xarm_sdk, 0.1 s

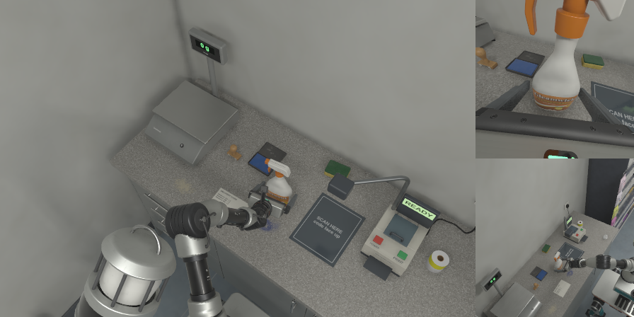R 634 217 75, 79 15 -59, 18 -98 0, 128. Camera -57 -220 1566, 40 37 -84, 61 -79 -6
arm.set_servo_cartesian([634.1, 217.5, 75.0, -179.9, -53.6, 10.4])
arm.set_gripper_position(850)

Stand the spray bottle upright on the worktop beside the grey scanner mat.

arm.set_servo_cartesian([636.9, 217.8, 74.3, -179.9, -53.7, 10.5])
